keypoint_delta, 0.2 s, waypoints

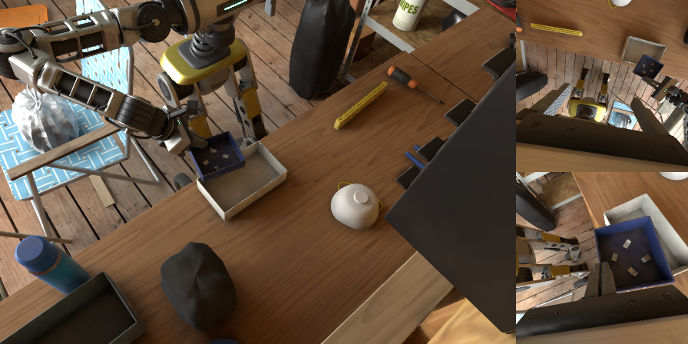R -98 743 537, 54 80 27, 45 0 -89, 2. L 96 436 677, 0 100 0, -78 0 -63, 110. Camera 1733, 5 85 52, 100 -6 0

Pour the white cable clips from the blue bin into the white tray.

R500501501502500496498500504 L500500500
